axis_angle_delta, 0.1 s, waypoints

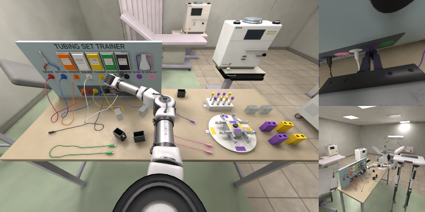R 944 267 85, 59 -2 -81, -2 -100 0, 10. Base. Head 0 45. Camera 250 0 628, 71 0 -71, 0 -100 0

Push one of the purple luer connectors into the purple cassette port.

position: 1.2 -0.1 -0.1; rotation: 0.17 -0.86 0.47 1.2; gripper: 0.0
base: 0.0 0.0 0.0
head: 0.1 0.0
